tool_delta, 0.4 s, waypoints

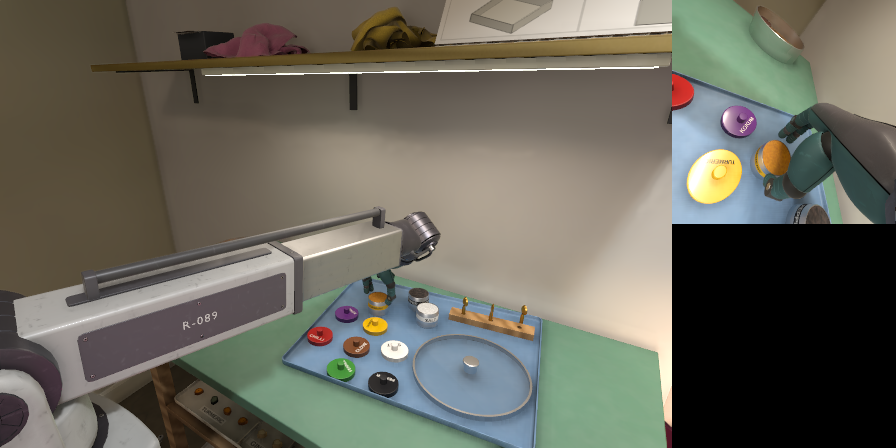R 91 531 841, 0 100 0, -59 0 81, 56, tips 15 11 122, 24 81 123, 7 83 123, -9 31 78, -18 32 71. Base. Camera 586, -1 38 93, 100 3 0

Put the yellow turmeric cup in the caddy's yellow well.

R500499513500500500493t500502500i500495500m500493499r500500499l500500501 B500500500
